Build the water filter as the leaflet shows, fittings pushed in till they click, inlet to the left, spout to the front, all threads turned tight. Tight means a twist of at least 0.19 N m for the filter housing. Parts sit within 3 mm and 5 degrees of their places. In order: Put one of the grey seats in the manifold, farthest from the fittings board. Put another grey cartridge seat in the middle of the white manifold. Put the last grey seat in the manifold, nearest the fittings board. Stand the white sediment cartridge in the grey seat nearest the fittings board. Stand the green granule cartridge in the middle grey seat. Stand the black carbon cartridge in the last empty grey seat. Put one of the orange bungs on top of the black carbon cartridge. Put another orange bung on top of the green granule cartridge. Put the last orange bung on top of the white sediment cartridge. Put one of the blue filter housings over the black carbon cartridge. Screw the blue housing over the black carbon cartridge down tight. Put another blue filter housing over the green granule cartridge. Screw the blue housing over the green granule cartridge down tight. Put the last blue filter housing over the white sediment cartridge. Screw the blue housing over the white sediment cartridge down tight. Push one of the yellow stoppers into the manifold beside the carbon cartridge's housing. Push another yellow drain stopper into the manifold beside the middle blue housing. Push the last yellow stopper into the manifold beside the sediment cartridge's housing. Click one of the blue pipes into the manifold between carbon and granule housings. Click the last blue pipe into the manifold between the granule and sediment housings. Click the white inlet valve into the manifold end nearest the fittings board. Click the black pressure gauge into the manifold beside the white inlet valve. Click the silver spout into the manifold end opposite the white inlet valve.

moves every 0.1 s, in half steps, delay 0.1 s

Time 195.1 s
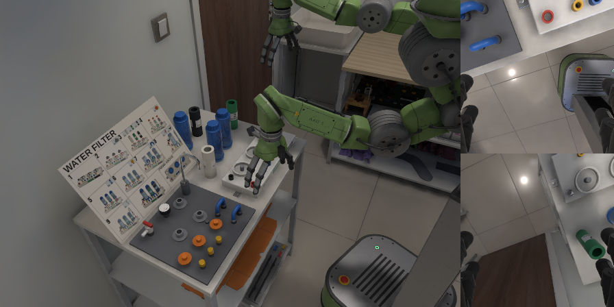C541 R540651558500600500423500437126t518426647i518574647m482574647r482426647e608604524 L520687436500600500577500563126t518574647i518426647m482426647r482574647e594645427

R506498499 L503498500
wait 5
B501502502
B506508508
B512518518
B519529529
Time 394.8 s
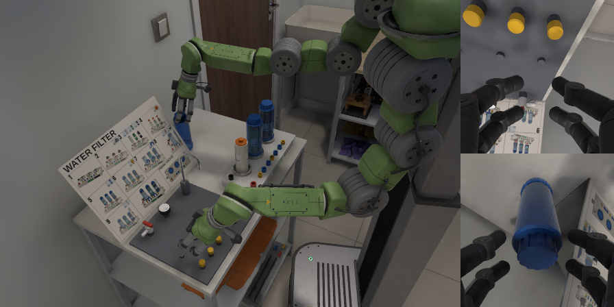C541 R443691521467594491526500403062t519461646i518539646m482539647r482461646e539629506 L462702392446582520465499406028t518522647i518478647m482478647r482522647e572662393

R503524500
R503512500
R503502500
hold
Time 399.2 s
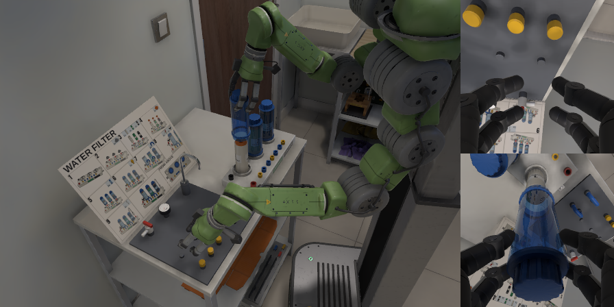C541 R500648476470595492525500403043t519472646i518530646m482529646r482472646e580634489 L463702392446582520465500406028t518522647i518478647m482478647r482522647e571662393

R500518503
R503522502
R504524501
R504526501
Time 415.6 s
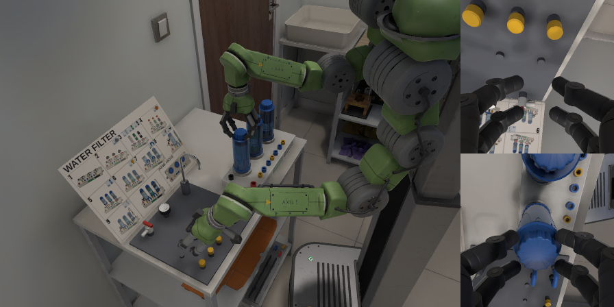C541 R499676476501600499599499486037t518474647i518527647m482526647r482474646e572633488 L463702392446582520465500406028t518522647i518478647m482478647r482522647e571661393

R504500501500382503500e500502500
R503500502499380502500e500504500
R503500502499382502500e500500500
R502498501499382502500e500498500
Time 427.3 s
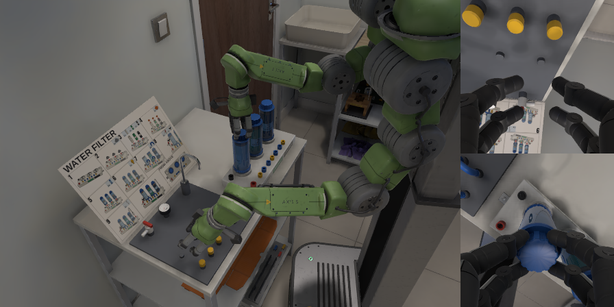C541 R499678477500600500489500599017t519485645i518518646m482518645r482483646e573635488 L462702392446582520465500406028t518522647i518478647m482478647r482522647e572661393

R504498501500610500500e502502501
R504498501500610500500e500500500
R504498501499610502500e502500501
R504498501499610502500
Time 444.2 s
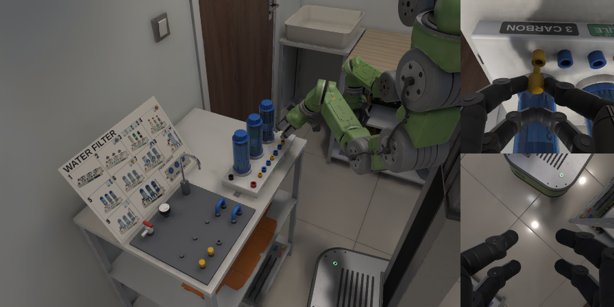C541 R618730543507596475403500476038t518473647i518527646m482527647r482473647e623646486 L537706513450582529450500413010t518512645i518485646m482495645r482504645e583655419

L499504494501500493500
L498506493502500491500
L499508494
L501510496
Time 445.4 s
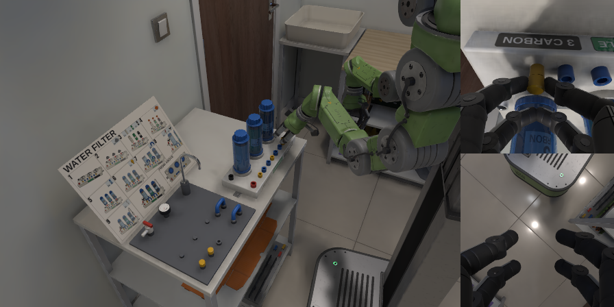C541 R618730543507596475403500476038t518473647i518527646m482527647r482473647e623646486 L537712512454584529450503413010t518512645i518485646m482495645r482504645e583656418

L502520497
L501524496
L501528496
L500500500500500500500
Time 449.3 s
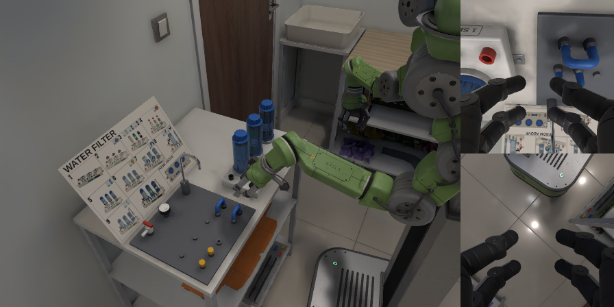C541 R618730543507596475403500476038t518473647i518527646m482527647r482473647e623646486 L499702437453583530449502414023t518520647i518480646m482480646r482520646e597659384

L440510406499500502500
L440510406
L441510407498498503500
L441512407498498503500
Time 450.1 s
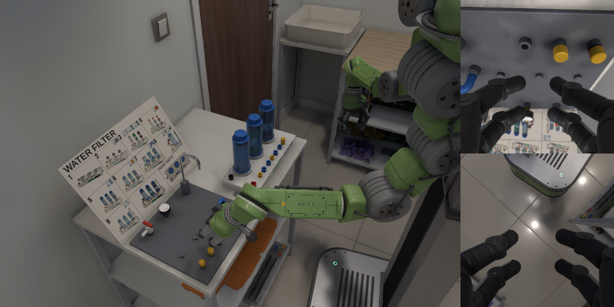C541 R618730543507596475403500476038t518473647i518527646m482527647r482473647e623646486 L474707400451582530449502414023t518520647i518480646m482480646r482520646e582660387

L489516478
L499510492
hold
hold
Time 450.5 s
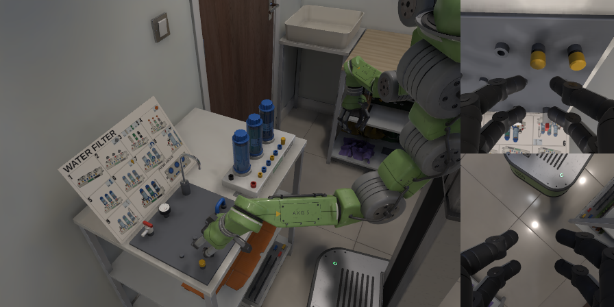C541 R618730543507596475403500476038t518473647i518527646m482527647r482473647e623646486 L471710396451582530449501414023t518520647i518480646m482480646r482520646e578660387

hold
L501506498i500499500r500501500
L501516498499498502500
L501526498
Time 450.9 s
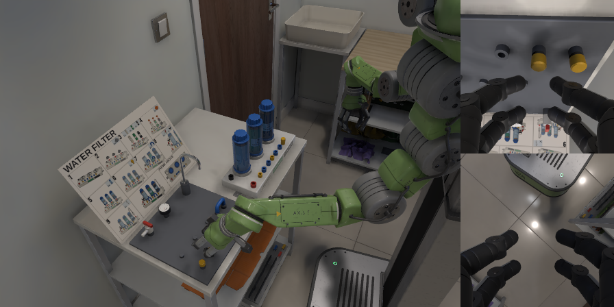C541 R618730543507596475403500476038t518473647i518527646m482527647r482473647e623646486 L471711396451582530449501414024t518520647i518480646m482480646r482520646e579660387

L503530500
L501524498
L501516498
hold
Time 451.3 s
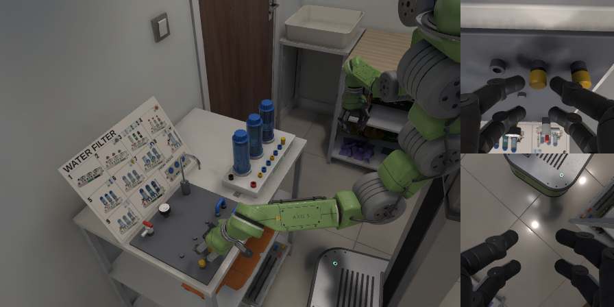C541 R618730543507596475403500476038t518473647i518527646m482527647r482473647e623646486 L471717396450582529450500414024t518520647i518479646m482480646r482521646e579661387

hold
hold
L503500500t500494500i500504500m500504500r500495500
hold
Lt500494500i500504500m500504500r500495500
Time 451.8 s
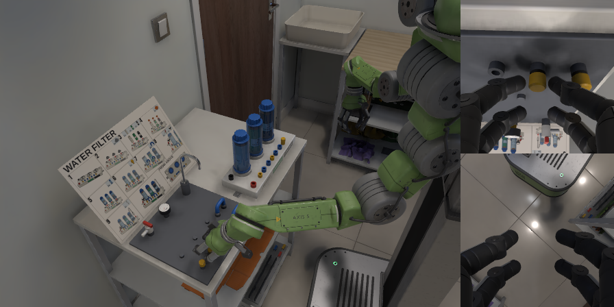C541 R618730543507596475403500476038t518473647i518527646m482527647r482473647e623646486 L471717396450582529450500414019t518517647i518481646m482482646r482518647e579661387

Lt500494500i500505500m500504500r500495500
Lt500500499i500499500m500504500r500495500
Li500499500m500504500r500495500
Lt500500499m500504500r500495500
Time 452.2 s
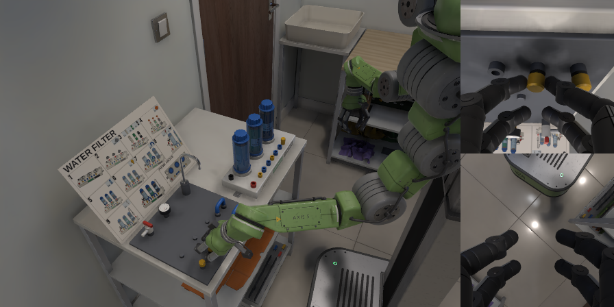C541 R618730543507596475403500476038t518473647i518527646m482527647r482473647e623646486 L471717396450582529450500414016t518514647i518482647m482487646r482512647e579661387

Li500501500m500504500r500495500
Lt500501500m500504500r500495500
Lm500504500r500495500
Lm500505500
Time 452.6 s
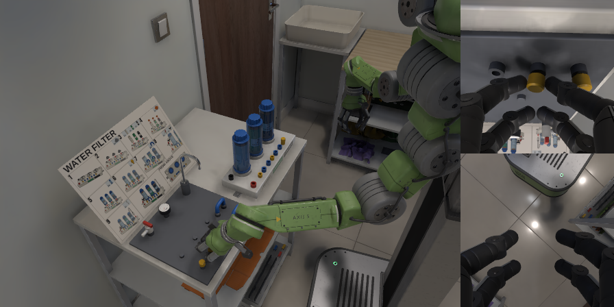C541 R618730543507596475403500476038t518473647i518527646m482527647r482473647e623646486 L471717396450582529450500414017t518515647i518482647m482491646r482507647e579661387

Lt500499500i500503499m500501500r500498499
Lt500486494i500521491m500519490r500480489
Lt500473487i500537479m500535476r500464475
Lt500467479i500545468m500543464r500457463
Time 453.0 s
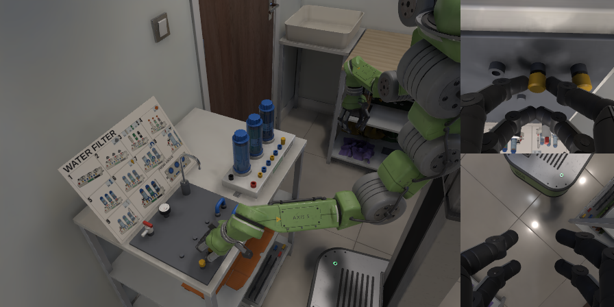C541 R618730543507596475403500476038t518473647i518527646m482527647r482473647e623646486 L471717396450582529450500414012t518514646i518485646m482494646r482504646e579661387

Li500544469
L501492498t500468480r500458464
L501482498
L503470502
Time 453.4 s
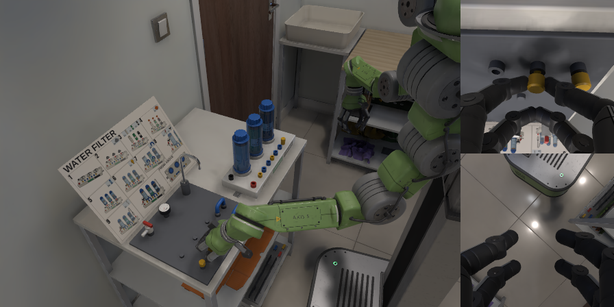C541 R618730543507596475403500476038t518473647i518527646m482527647r482473647e623646486 L471717396450582529450500414010t518512645i518485646m482494645r482503645e579661387

L508460506
L521456522
L538456543
L554464564
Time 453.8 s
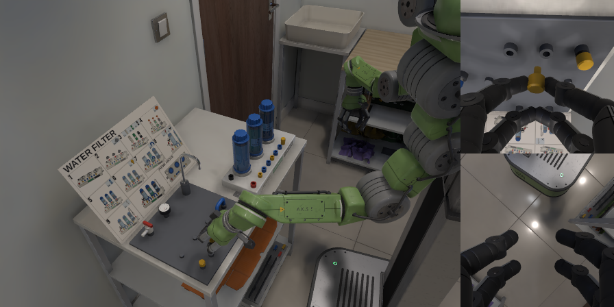C541 R618730543507596475403501476038t518473647i518527646m482527647r482473647e623646486 L474708399450582529450500413010t518512645i518485646m482494645r482503645e581660387

L561472577
L565478582
L564482587e549500490
L561486587e538500484
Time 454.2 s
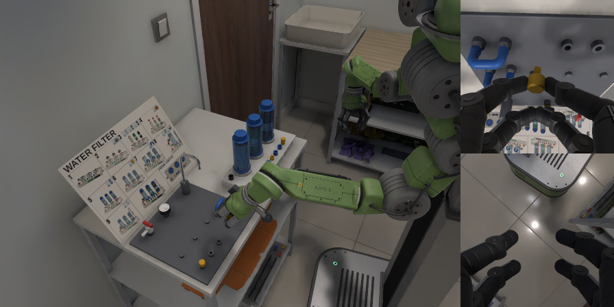C541 R618730543507596475403500476038t518473647i518527646m482527647r482473647e623646486 L487702416450582528450499413010t518512645i518485646m482494645r482503645e593659387

L560488589e528498481
L559490590e517494478
L557494592e503496480
L554494592e491498485
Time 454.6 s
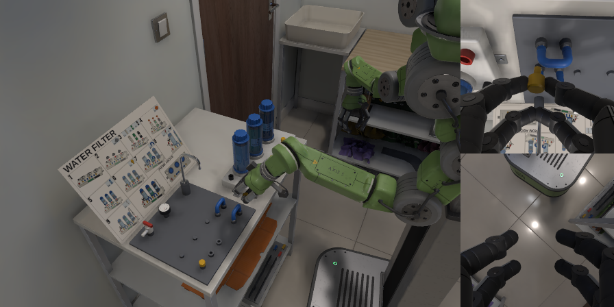C541 R618730543507596475403500476038t518473647i518527646m482527647r482473647e623646486 L501700437450582528450499413010t518512645i518485646m482494645r482503645e599658382

L553496594e481500492
L550498594e472502503
L549498596e468502515
L545500595e466502527
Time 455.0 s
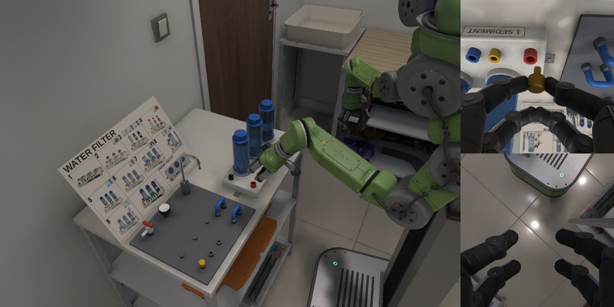C541 R618730543507596475403500476038t518473647i518527646m482527647r482473647e623646486 L511699455450582528450499413010t518512645i518485646m482494645r482503645e596659381

L542502598e464502538
L541506596e466502549
L538510597e469500558
L533516587e475500557
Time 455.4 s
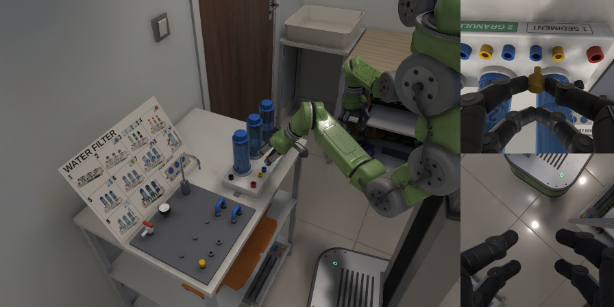C541 R618730543507596475403500476038t518473647i518527646m482527647r482473647e623646486 L520701476450582528450499413010t518512645i518485646m482494645r482503645e589659389

L525520574
L517522549
L508520525
L504514508
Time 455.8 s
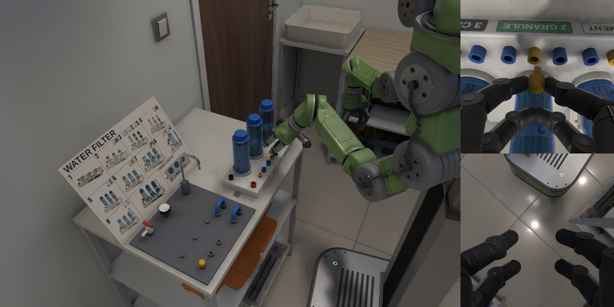C541 R618730543507596475403500476038t518473647i518527646m482527647r482473647e623646486 L525705490450582528450499413010t518512645i518485646m482494645r482503645e585659400

hold
hold
hold
hold
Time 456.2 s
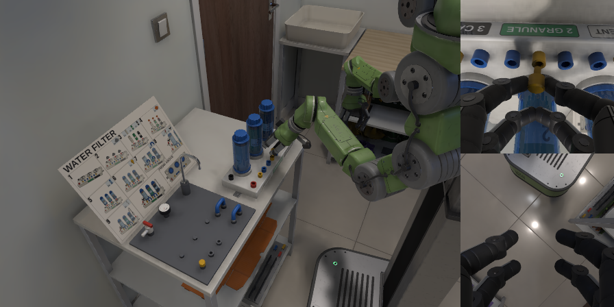C541 R618730543507596475403500476038t518473647i518527646m482527647r482473647e623646486 L525706491450582529450500414010t518512645i518485646m482494645r482503645e584659401

hold
L500498497
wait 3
L498502496502500497500
L497506495505500491500
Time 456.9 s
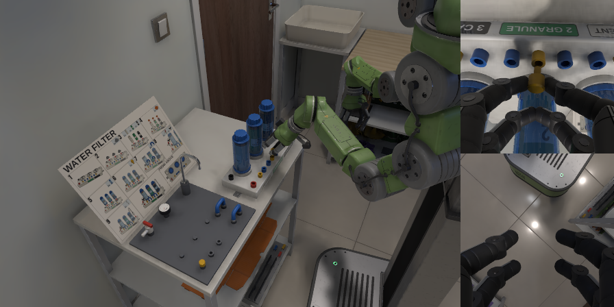C541 R618730543507596475403500476038t518473647i518527646m482527647r482473647e623646486 L525706491450582529450500414010t518512645i518485646m482494645r482503645e584659401

L497508495505500491500
L498508496504500495500
L500510497
L500510497
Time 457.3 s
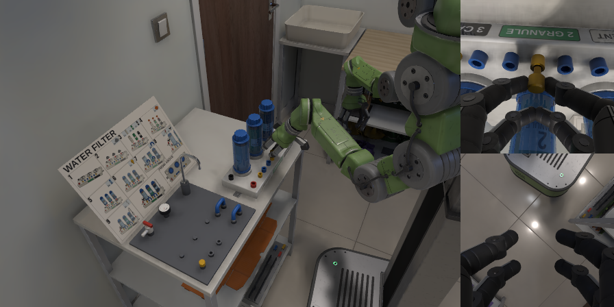C541 R618730543507596475403500476038t518473647i518527646m482527647r482473647e623646486 L524709490455583531450505414010t518512645i518485646m482494645r482503645e584659400

L501510498
L501510498
L501510498
L501510496
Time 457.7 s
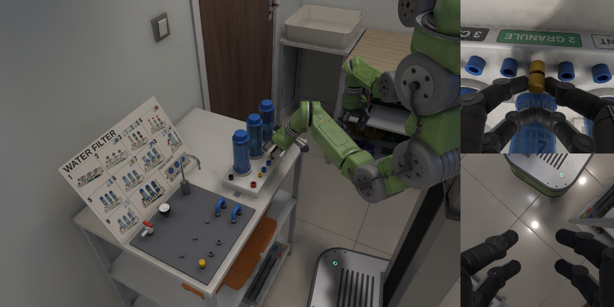C541 R618730543507596475403500476038t518473647i518527646m482527647r482473647e623646486 L524711490454583531450505414010t518512645i518485646m482494645r482503645e584660400

L501510496
L502514497
L501518498
L500522497
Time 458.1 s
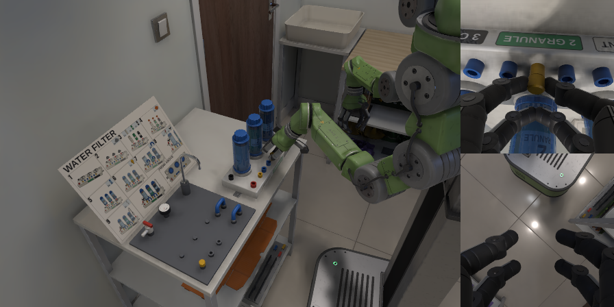C541 R618730543507597475403500476038t518473647i518527646m482527647r482473647e623646486 L524712491454583532450505414010t518512645i518485645m482494645r482503645e584660400

L501526496
L501530496
L499500502500500500500
L500500497498500499500
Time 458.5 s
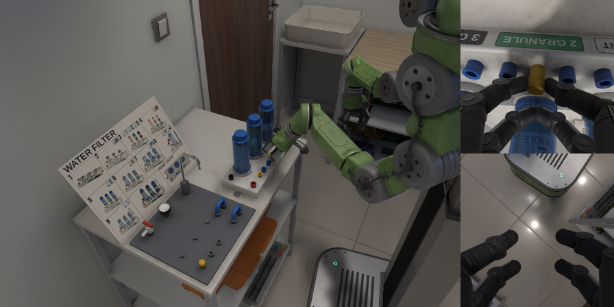C541 R618730543507597475403500476038t518473647i518527646m482527647r482473647e623646486 L524712491454583532450506414010t517512645i518485645m482494645r482503645e584660400

hold
hold
hold
hold
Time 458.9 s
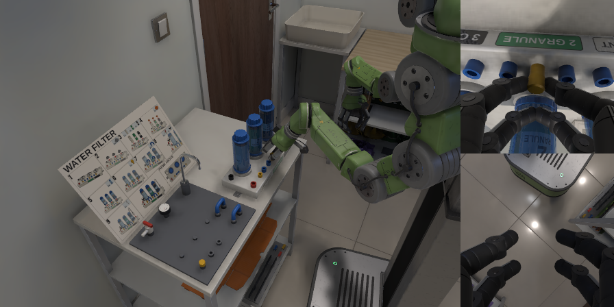C541 R618730543507596475403500476038t518473647i518527646m482527647r482473647e623646486 L524712490455583532450505414010t518512645i518485645m482494645r482503645e584660400

hold
L502500497
L502496497
hold
L502494497
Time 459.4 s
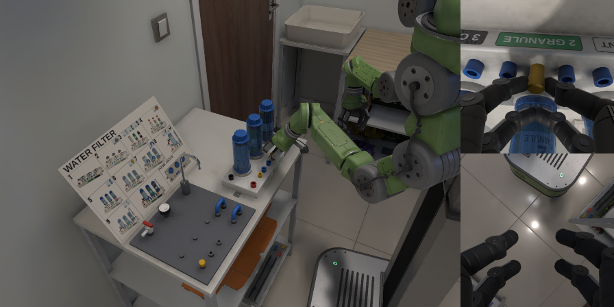C541 R618730543507596475403500476038t518473647i518527646m482527647r482473647e623646486 L524712490455583532450505414010t518512645i518485645m482494645r482503645e584660400

L502492497
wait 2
L501496498t500483492i500526488m500525486r500476485
L500500497t499500500i500501500m500501500r500499500
L501502496t500501500i500499500m500499500r500501500
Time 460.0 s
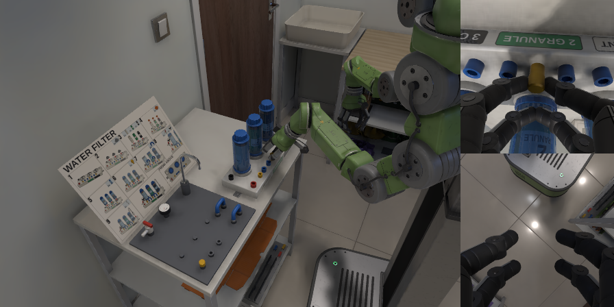C541 R618730543507596475403500476038t518473647i518527646m482527647r482473647e623646486 L524712490455583532450505414011t518512645i518485646m482494646r482503646e584660400

Lt500501500i500499500m500499500r500501500
L500490497t500501499i500499499m500499499r500501499
L499476494t500502499i500499499m500498499r500501499
L494466475t500506500i500495500m500490500r500509500
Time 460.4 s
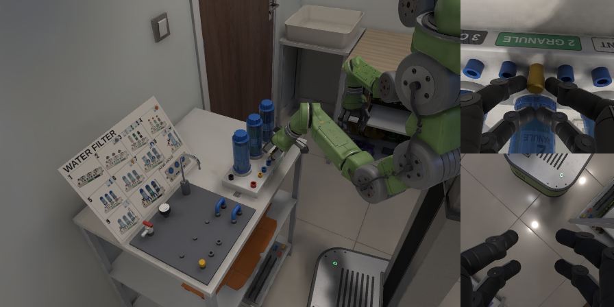C541 R618730543507596475403500476038t518473647i518527646m482527647r482473647e623646486 L524711490455583532450505414016t518514646i518482646m482491646r482506646e584660400

L489466450499500502500t500506501r500513500
L479472424t500503502i500497501m500492501r500511501
L470480407499500502500i500501501r500507501
L463490396
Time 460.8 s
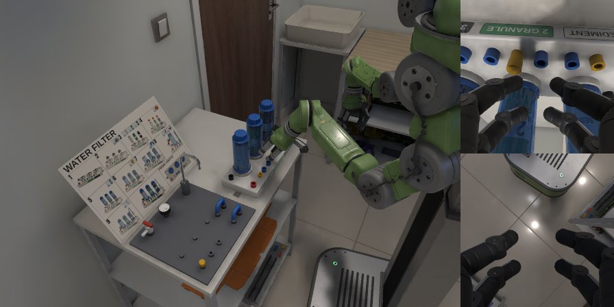C541 R618730543507596474403500476038t518473647i518527646m482527647r482473647e623646486 L521704481454583531450505414026t518520646i518478646m482482646r482517646e586659394

L457494397499500502500t501500500i500502500m500499500
L455498400
L453498401498498503500
L452498400
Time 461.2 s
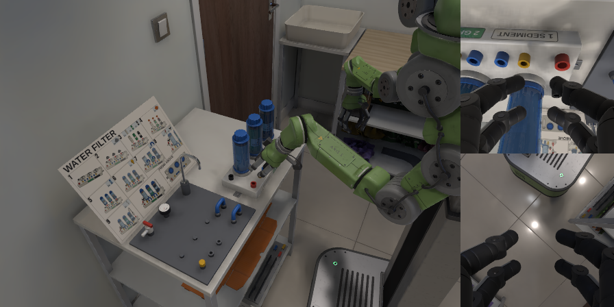C541 R618730543507596475403500476038t518473647i518527646m482527647r482473647e623646486 L512703460454583531449504414024t519520647i518479647m482481647r482520647e593659384

L451500402
L448500402499500502500
L446500404
L444500404498500503500
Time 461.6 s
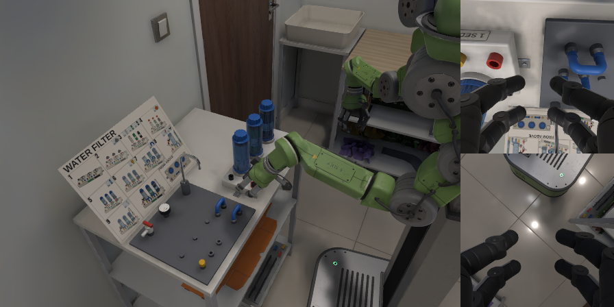C541 R618730543507596475403500476038t518473647i518527646m482527647r482473647e623646486 L501703439453583531449503414024t519520647i518479647m482480647r482520647e598658383

L444502407
L442502405
L441502407499498502500
L441504407
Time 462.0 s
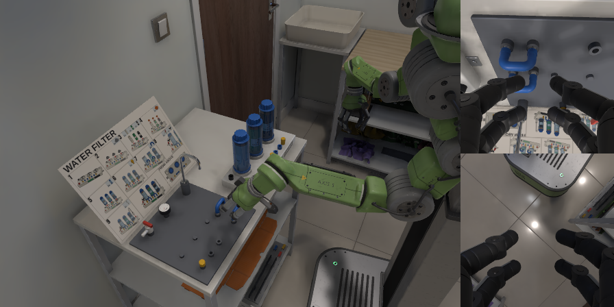C541 R618730543507596475403500476038t518473647i518527646m482527647r482473647e623646486 L489703419453582531449502414024t519520647i518480647m482480647r482520647e594659387

L441506410
L441506410496498502500
L442508413
L449514426
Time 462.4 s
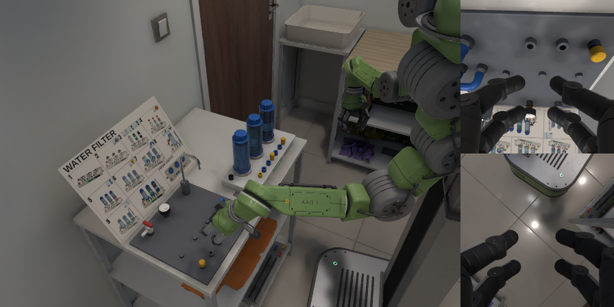C541 R618730543507596475403500476038t518473647i518527646m482527647r482473647e623646486 L474705397452582530449501414024t519520647i518480647m482480647r482520647e579659386

L459518442499500502500
L476516463
L489516481
L498508493
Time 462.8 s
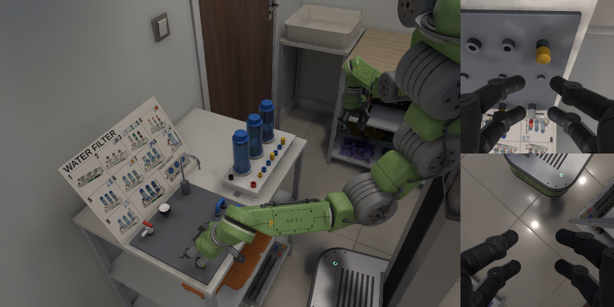C541 R618730543507596475403500476038t518473647i518527646m482527647r482473647e623646486 L466708387451582530449501414024t519520647i518480647m482480647r482520647e572659384

L501502498499498502500
hold
hold
hold
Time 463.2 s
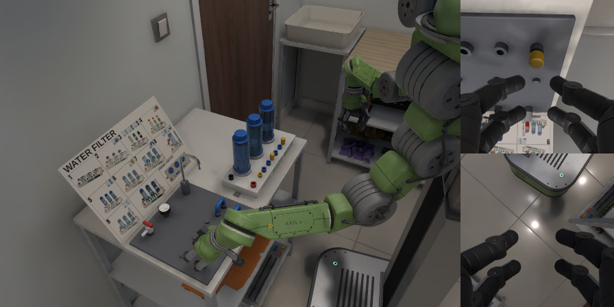C541 R618730543507597475403500476038t518473647i518527646m482527647r482473647e623646486 L466709386451582529449500414024t519520647i518480647m482480647r482520647e572659384

hold
L502498501
L503498502
hold
hold
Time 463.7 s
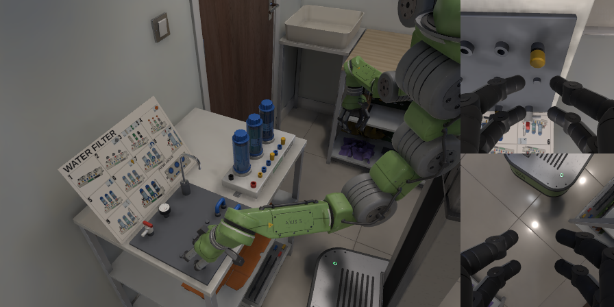C541 R618730543507596475403500476038t518473647i518527646m482527647r482473647e623646486 L466709386451582529449500414024t519520647i518480647m482480647r482520647e572659384

hold
L503508500m500499500r500501500
L501518498
L501528498
L501532498
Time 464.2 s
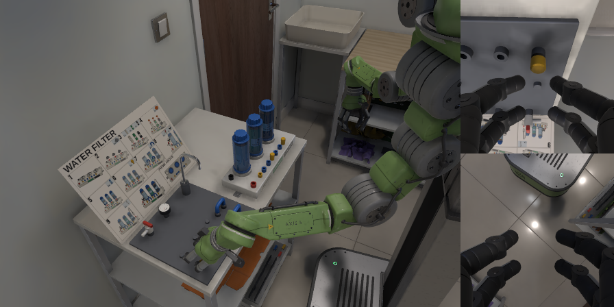C541 R618730543507596475403500476038t518473647i518527646m482527647r482473647e623646486 L466712386451582529449500414024t519520647i518480647m482480647r482520647e572659384

L503528500
L503518500
L503508500
hold
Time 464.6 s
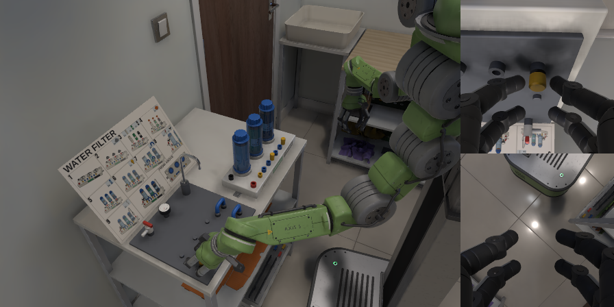C541 R618730543507596475403500476038t518473647i518527646m482527647r482473647e623646486 L466718386451582529449500414024t519520647i518480647m482480647r482520647e572660384

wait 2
Lt500497500i500503500m500503500r500497500
Lt500494500i500506500m500505500r500495500
Lm500505500r500495500
Lt500494500i500506500m500505500r500494500
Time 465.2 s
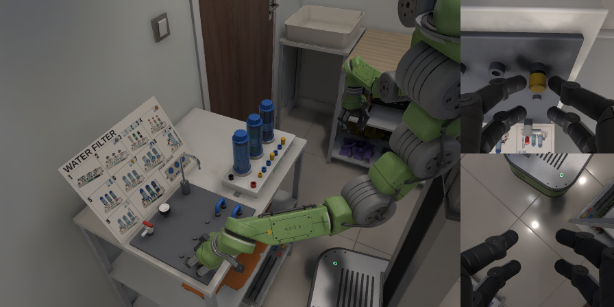C541 R618730543507596475403500476038t518473647i518527646m482527647r482473647e623646486 L466717386451582529449500414019t519517647i518482647m482482647r482518647e572660384

Lt500499500i500501500m500505500r500494500
Li500501499m500505500r500494500
Lm500505500r500494500
Lm500505500r500494500
